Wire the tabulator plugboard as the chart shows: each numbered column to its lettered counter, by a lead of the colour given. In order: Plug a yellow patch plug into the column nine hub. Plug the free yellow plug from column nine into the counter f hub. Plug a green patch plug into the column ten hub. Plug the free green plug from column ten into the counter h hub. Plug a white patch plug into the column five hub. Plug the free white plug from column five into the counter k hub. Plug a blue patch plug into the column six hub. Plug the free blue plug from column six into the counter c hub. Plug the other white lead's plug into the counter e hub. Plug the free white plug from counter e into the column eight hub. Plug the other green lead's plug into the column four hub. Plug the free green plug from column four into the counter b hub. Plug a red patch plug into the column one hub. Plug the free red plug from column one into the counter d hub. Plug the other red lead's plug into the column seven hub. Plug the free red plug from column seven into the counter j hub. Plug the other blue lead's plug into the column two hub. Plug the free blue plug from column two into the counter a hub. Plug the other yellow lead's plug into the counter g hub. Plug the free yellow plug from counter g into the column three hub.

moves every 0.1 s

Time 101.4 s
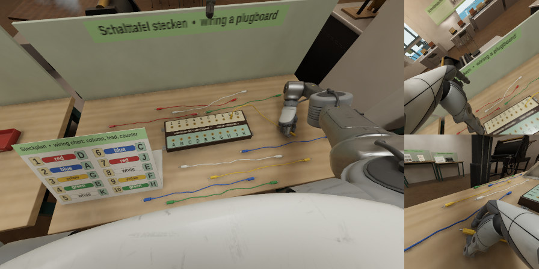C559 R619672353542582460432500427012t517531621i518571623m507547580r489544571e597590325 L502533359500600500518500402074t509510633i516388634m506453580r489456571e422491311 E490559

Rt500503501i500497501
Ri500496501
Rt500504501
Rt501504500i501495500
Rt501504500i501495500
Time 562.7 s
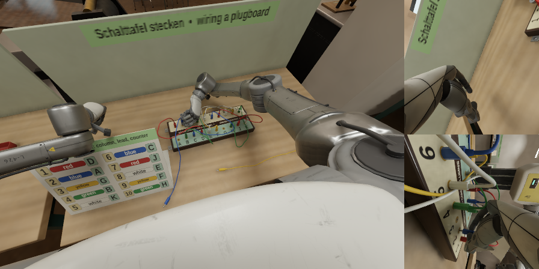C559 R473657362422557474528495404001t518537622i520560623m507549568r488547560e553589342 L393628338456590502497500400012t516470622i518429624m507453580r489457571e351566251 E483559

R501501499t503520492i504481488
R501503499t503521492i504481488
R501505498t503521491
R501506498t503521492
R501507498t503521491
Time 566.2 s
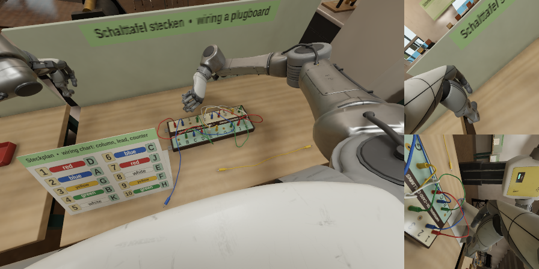C559 R478626363423562486518500402012t516530622i518571624m507547580r489544571e576567347 L380598358495600499519500402012t516470622i518429624m507453580r489457571e349547251 E483559

B488508500
B475516500
B463524501
B455529501
B452532501
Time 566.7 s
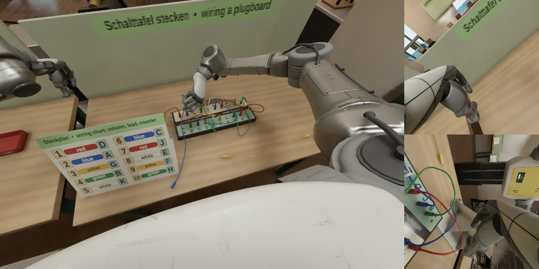C559 R478626362423562486518500402012t516530622i518571624m507547580r489544571e578567350 L380598357495600499519500402012t516470622i518429624m507453580r489457571e349547254 E483559

B453531501
B458527501
B468521500
B480514500
hold
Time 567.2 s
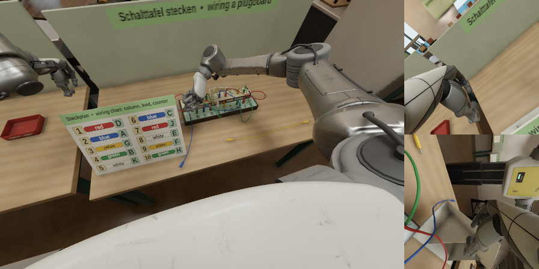C559 R479626364423562486518501402012t516530622i518571624m507547580r489544571e576568350 L380598359496600499519500402012t516470622i518429624m507453580r489457571e349547255 E483559

hold
hold
hold
hold
hold
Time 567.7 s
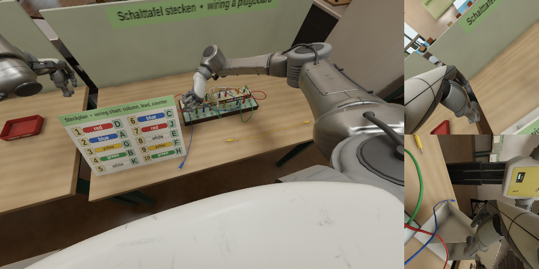C559 R478626362423562486518500402012t516530622i518571624m507547580r489544571e576567347 L380598358495600499519500402012t516470622i518429624m507453580r489457571e348547251 E483559

hold
hold
hold
hold
R503498497501507497500
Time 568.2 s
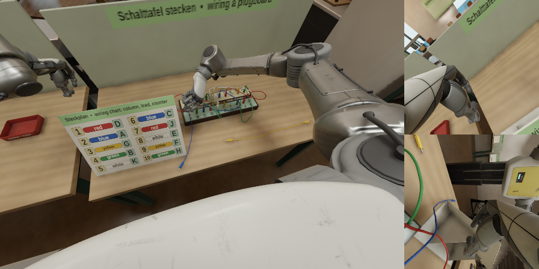C559 R478626363423562487517500401012t516530622i518571624m507547580r489544571e576567347 L380598358495600499519500402012t516470622i518429624m507453580r489457571e349547251 E483559

R505497496501514493500
R511497496500519489500
R516498497499523487500
R522498497498527486500
R526497497497528485500
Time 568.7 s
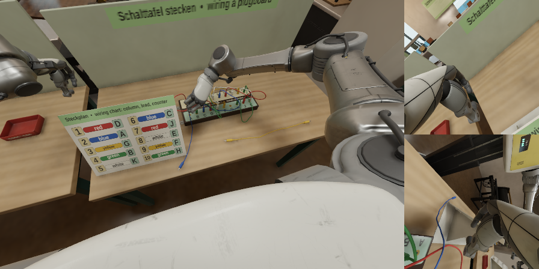C559 R486626363440578515475500403012t516530622i518571624m507547580r489544571e590559344 L380598358495600499519500402012t516470622i518429624m507453580r489457571e348547251 E483559

R528496496495528485500
R528497495494528486500
R526498492492528487500
R522498488491527488500
R518498484489527489500
